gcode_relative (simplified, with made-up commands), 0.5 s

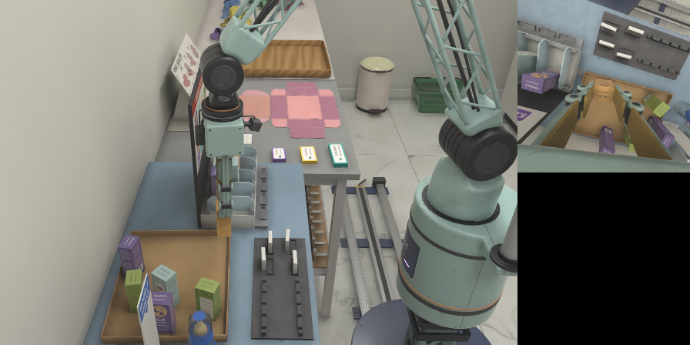R 647 105 171, 2 0 -100, -15 99 0, 44. Camera 556 1067 914, 1 -83 -56, -100 -1 0

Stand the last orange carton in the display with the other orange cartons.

G91 G1 X-58.2 Y-105.1 Z43.5 A0.0 B0.0 C-3.9 S41.1
